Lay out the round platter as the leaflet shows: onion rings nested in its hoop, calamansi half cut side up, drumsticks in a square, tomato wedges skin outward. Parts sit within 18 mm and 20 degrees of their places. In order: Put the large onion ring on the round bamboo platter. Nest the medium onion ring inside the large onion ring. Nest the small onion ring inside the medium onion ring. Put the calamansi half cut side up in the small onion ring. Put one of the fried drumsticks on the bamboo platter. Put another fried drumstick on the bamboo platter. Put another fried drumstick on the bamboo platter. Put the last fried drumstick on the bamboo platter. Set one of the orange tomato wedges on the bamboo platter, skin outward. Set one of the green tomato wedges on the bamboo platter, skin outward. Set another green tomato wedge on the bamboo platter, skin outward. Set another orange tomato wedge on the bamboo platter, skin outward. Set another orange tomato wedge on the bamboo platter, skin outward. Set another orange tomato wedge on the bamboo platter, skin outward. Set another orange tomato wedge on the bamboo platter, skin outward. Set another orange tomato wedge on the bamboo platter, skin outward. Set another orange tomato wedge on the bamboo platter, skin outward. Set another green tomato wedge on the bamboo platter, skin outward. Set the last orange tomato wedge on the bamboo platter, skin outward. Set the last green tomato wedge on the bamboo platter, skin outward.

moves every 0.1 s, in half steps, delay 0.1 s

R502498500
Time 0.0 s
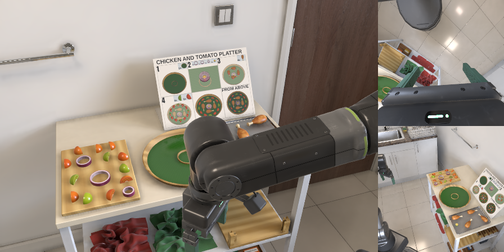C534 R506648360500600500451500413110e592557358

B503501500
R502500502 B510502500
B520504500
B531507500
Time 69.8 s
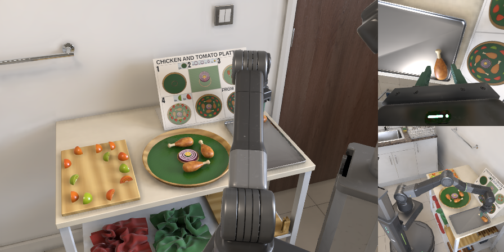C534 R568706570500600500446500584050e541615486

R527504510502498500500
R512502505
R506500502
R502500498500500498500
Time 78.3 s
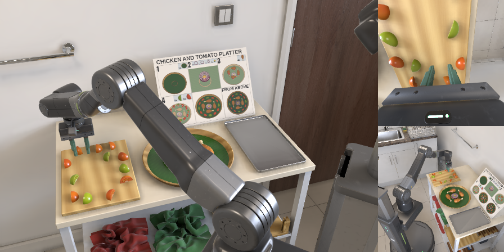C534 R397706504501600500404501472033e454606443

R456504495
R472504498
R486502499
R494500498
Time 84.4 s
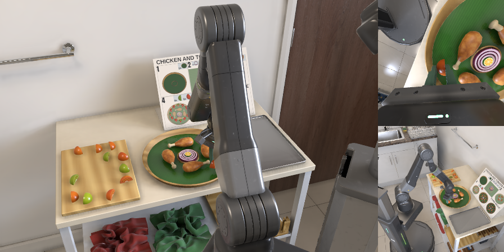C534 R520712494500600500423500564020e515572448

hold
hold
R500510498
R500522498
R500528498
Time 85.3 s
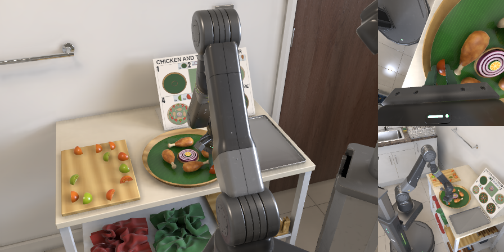C534 R520718494500600500423500564020e513576453

hold
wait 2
R500478498
R500456498
R492448494500498500500
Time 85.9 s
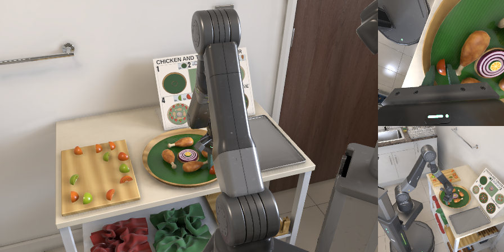C534 R520717494500600500423500564029e514575452

R477456491500496500504
R455464485500494500500
R432474476500490500500
R406484468500484500500
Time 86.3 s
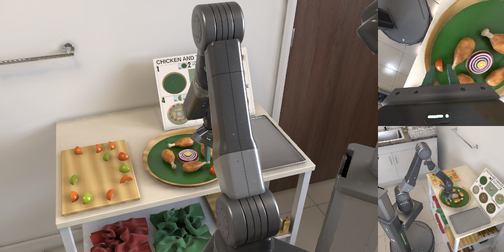C534 R515707492500600501422500562034e513569444

R388494463498482500500
R381498459498480500500
R379500459500480502500
R379500459500480502500
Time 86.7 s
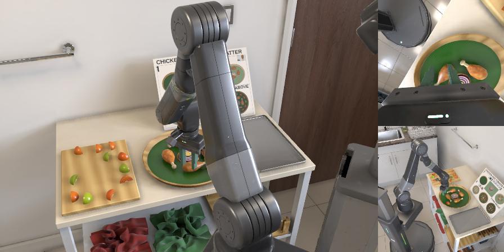C534 R493705484501600500414500552033e502568436

R379500459500480502500
R379500459500480502500
R379498459500480502500
R379498459500480500500
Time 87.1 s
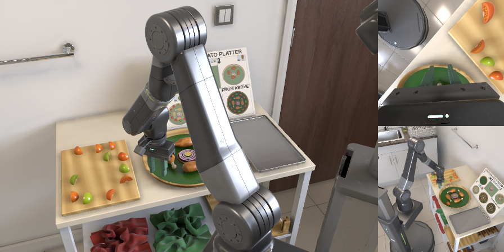C534 R468705476500600501408500539033e490569430

R379500461498480500500
R379500461498482502500
R381500461500482502500
R390500465500482502500
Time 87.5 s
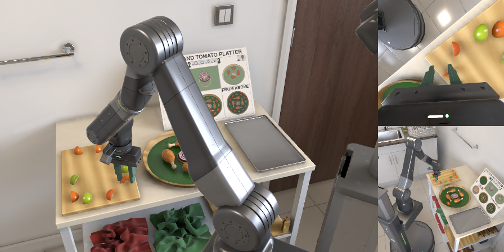C534 R442706467501600500403501525033e477573424

R404502468500484502500
R424506475500486502500
R441506480500490502500
R461506486498494500500
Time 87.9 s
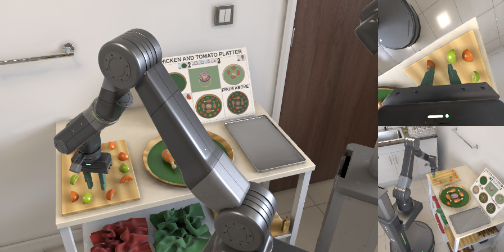C534 R421706460500600501401500513033e467578419

R475504491498496500500
R488502497
R496500498
R500498498
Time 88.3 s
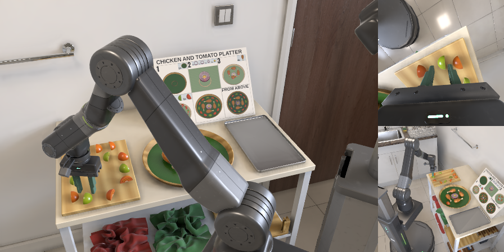C534 R415707458500600500400500510033e464581418

hold
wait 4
R504498502
hold
hold
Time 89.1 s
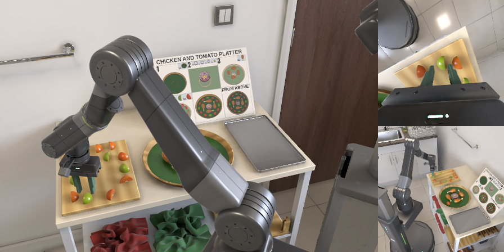C534 R414707458500600500400500510033e464581418

hold
R502518500
R504536502502498500500
R504540502
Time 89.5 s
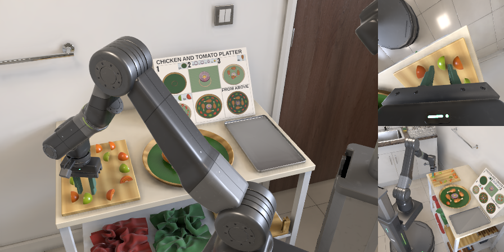C534 R415710458500600500400500510033e463581419

R502530500500500500485
R502516500
R502508500
hold
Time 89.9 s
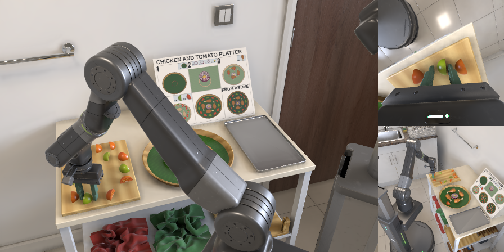C534 R415716458500600500400500509033e460585420

hold
hold
hold
R502498498500500502497
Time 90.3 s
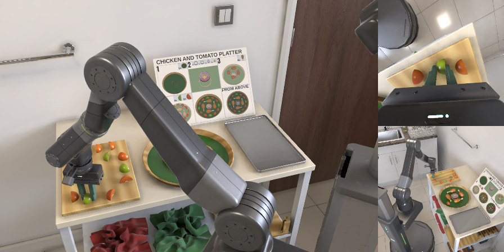C534 R415716458500600500400500509021e459585420

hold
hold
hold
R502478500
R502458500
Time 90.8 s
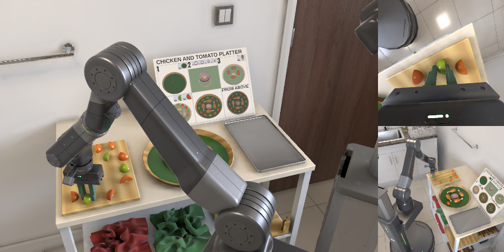C534 R415716458500600500400500509021e460585420

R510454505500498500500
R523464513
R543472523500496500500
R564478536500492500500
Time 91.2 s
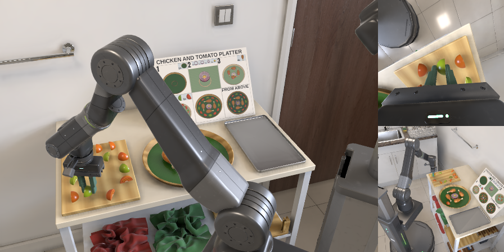C534 R417708459500600500400500509021e465580419

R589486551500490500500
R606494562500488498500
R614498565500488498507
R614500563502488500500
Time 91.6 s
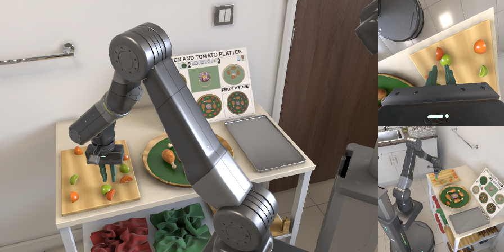C534 R434705470499600500400499501018e474576425

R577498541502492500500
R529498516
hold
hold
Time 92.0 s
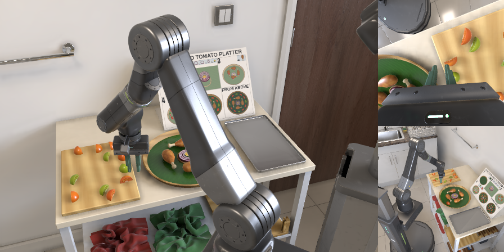C534 R450705479499600500400499496018e482574431

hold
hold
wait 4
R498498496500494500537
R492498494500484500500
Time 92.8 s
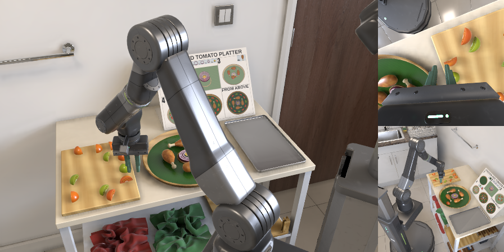C534 R450705479500600500400500496018e481574430

R481500489500470500500
R471500484500456500500
R459500478500440500500
R450498475500428500500
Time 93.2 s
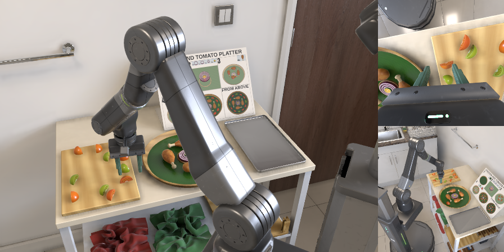C534 R446705477500600500403500475055e479574429

R446500473500422500500
R448500475500422500500
R453502477500428500500
R459504478500436500500
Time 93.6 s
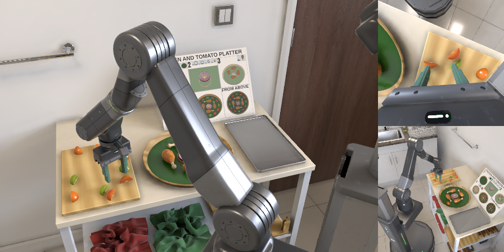C534 R435705472500600500431500428055e474576426

R465506482500448500500
R475506485500460500500
R483506491500474502500
R490504495500484502500
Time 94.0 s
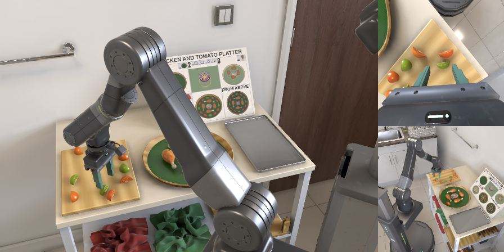C534 R427707468501600500465500406055e470578424

R496502496500492500500
R498500498500496500500
hold
hold
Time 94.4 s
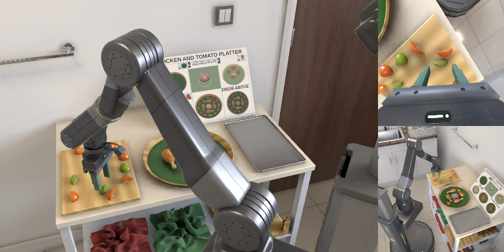C534 R425707468500600500473500404055e469579424

hold
R502516498500498500500
R500534498500496500500
R500538498500496500500
R500530500500498500483
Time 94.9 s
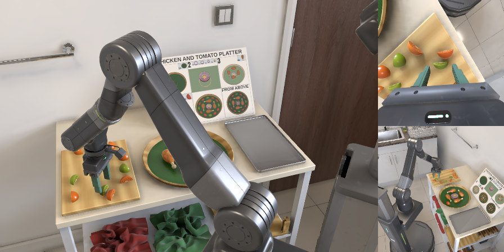C534 R425711468500600500474500403055e467581425

R502518500
R502508498
hold
hold
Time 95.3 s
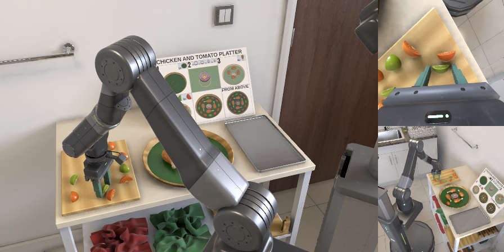C534 R425716468500600500475500403044e464584426

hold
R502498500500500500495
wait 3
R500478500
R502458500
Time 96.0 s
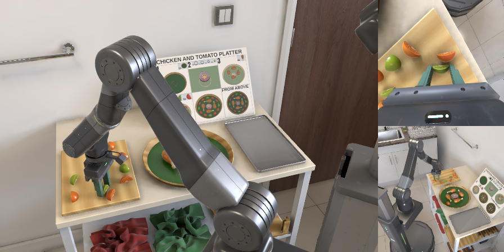C534 R425716468500600500475500403042e464584426

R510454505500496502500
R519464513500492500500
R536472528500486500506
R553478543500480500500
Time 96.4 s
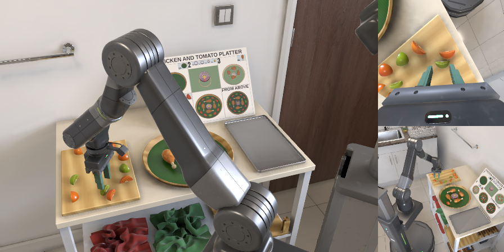C534 R427708469500600500478500402042e469579425

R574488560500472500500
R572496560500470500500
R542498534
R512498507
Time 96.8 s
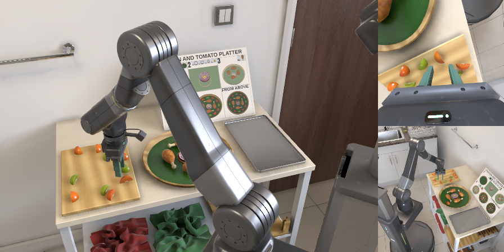C534 R440705481499600500496500400038e477577431

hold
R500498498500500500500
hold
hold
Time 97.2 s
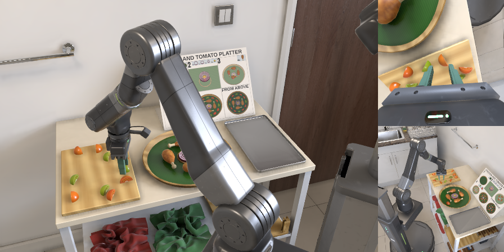C534 R441705482499600500498500400038e477577432

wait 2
R500500496500508500491
R496500494502518498500
R489498491502534498500
R483498487500552500500
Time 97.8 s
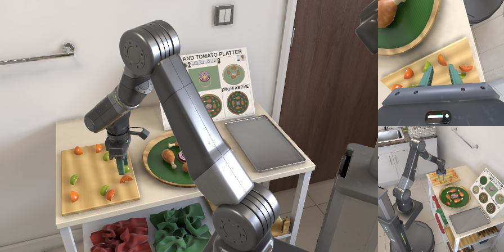C534 R441705481500600500489500401038e477577431

R479500481500570502500
R475500479500584500500
R471500478500592500500
R471500478500594500500
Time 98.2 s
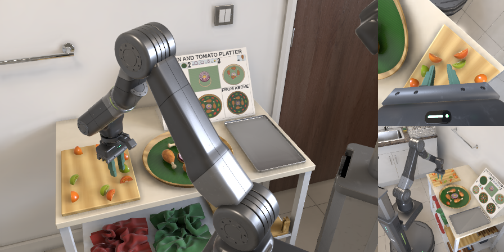C534 R436705477501600500439500421029e475577429

R471500478500594502500
R471500478500592502500
R475502479500584500500
R477504481500574500500
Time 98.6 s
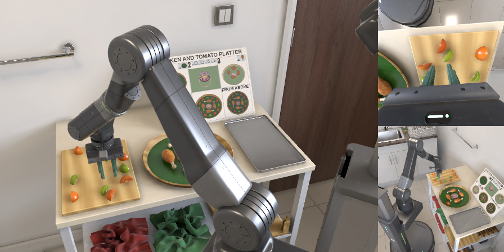C534 R429705473500600500403500477029e472578427

R481506485500560502500
R487506489500546502500
R492506492500532500500
R494504494500520500500
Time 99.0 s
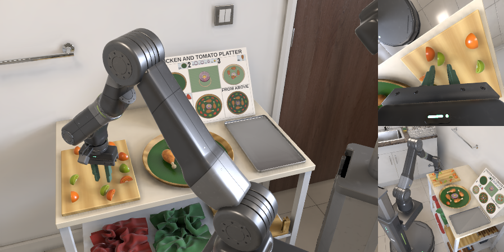C534 R425707470500600500402500518029e469579425

R498502496500512500500
hold
hold
R500518498500504500500
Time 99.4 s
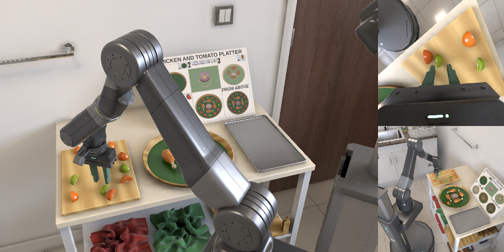C534 R425707469500600500403500525029e468580425

R498534496500506500500
R498538496500504500500
R500530498500502502489
R502518498
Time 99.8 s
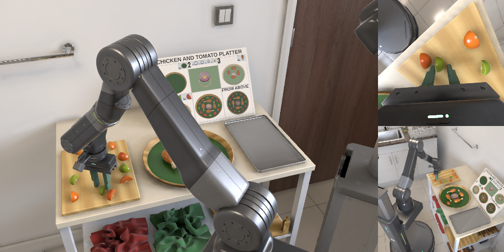C534 R424714469500600500404500528029e465583426

R502506500
hold
R502500500
hold
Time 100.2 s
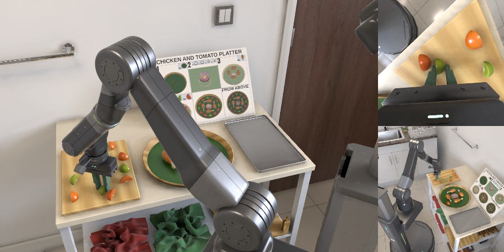C534 R424716469500600500404500529021e464584427

hold
R502500498500500500497
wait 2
R502478498
R502458500
R508454506500496500500
R519464515500492500500
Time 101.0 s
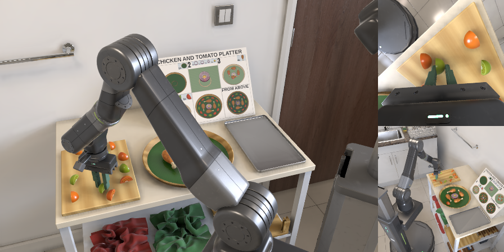C534 R424712469500600500404500529020e466582426

R534472530500486500500
R551478543500478500500
R572486558500470500500
R584494569500462500500
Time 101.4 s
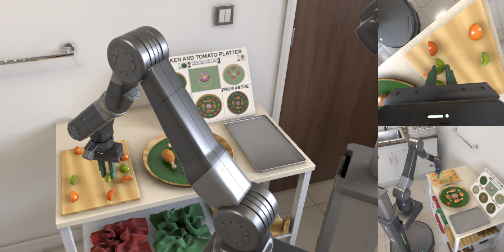C534 R431706475500600500402500518020e472578428

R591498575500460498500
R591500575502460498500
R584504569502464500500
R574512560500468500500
